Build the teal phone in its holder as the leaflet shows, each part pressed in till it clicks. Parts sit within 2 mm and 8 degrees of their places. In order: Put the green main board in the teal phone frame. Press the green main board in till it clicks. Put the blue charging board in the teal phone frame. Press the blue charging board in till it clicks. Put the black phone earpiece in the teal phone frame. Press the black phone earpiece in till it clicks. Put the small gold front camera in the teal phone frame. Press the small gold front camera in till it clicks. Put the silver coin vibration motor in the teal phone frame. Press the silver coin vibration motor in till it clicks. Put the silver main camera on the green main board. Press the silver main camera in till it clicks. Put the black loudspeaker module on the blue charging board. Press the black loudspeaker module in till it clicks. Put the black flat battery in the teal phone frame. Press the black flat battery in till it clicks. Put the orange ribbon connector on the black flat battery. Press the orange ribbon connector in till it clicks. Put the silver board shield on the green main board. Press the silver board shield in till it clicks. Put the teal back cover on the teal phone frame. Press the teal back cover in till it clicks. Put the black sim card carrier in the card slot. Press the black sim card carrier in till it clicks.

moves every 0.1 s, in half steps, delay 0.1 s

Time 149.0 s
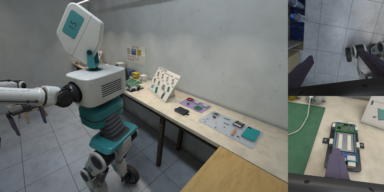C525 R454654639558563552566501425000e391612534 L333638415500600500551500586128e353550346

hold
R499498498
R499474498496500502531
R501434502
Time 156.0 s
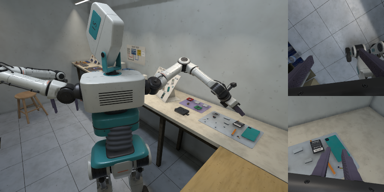C525 R660625443576565507510500400031e573559497 L359638466500600500595500531128e327550401

R517592476
R507594487
R500594496
R500574500
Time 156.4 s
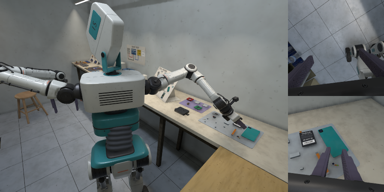C525 R663646438576565508511500401031e580567489 L359638466500600500595500531128e327550401

R500546500
R498522501
hold
R500500500
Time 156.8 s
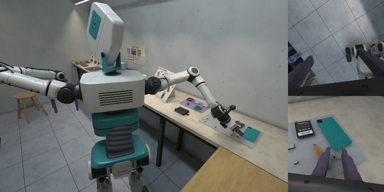C525 R663655438576564508510500401031e581569487 L359638466500600500595500531128e327550401

hold
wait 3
R501498502
hold
hold
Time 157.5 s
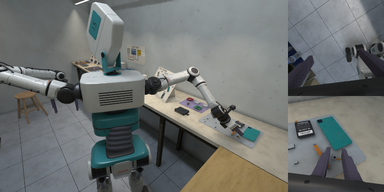C525 R663655438576565508510500401031e581569487 L359638466500600500595500531128e327550401

hold
R505514502500498500490
R511524504502496499500
R510524502
R503518501
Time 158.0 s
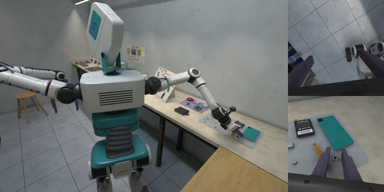C525 R665659439576564510512501401021e583571484 L359638466500600500595500531128e327550401

R500512500
R499508498
R500504500
hold
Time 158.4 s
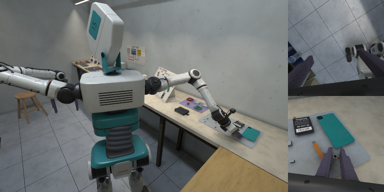C525 R665661439576564510512501401021e583572484 L359638466500600500595500531128e327550401

hold
R500500500500498500497
hold
hold
R500500500500502500497
